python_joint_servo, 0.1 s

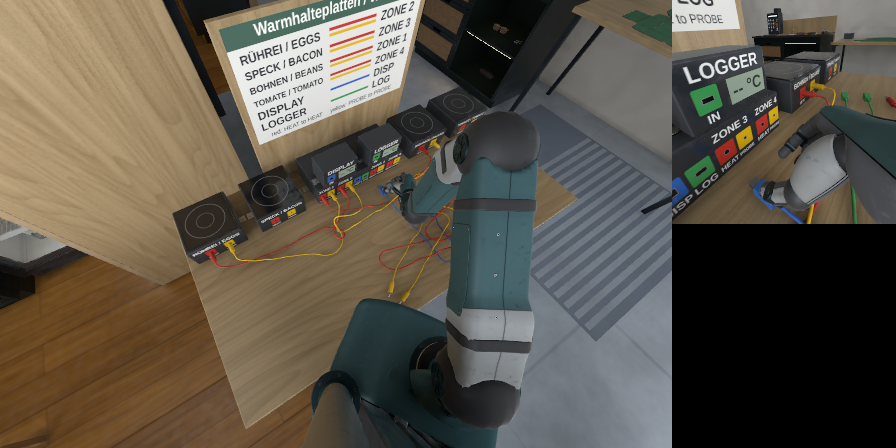R joints -23 50 119 -45 57, 579 262 841, 24 65 -72, 95 -33 2, 21, tips 15 22 124, 15 72 126, 6 43 74. Torso joints 646. Base. Head 25 62. Camera -2 201 1579, 42 20 -88, 43 -90 0
arm.servo_j([-0.404, 0.875, 2.071, -0.781, 0.998])
arm.gripper.move(0.021)
arm.move_thumb(0.015, 0.022, 0.124)
arm.move_index(0.015, 0.072, 0.126)
arm.move_middle(0.006, 0.043, 0.074)
torso.move(0.646)
base.move(0.000, 0.000, 0.000)
head.move(0.442, 1.083)

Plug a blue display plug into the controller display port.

arm.servo_j([-0.422, 0.844, 2.061, -0.663, 0.909])
arm.move_index(0.015, 0.073, 0.125)
arm.move_middle(0.006, 0.044, 0.073)
